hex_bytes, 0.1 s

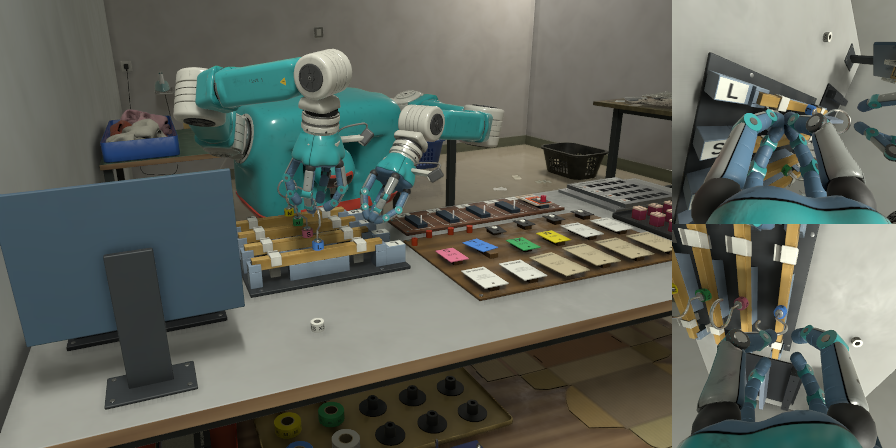R -46 269 895, -11 98 15, -31 11 -94, 26, tips 0 -20 123, 20 0 123, 0 20 123, -32 0 123. L 54 325 972, -49 70 -51, 17 -50 -85, 3, tips 0 8 123, 7 0 122, 0 -8 121, -8 0 123. Base. Camera 1241, -1 33 94, 100 4 0

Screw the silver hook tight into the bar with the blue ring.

7F07C87FC7A18275B8CCA8008008008008008008007ED7FE80F8007FF800800800800800800FFF800800800800800800800800800800800800800800800
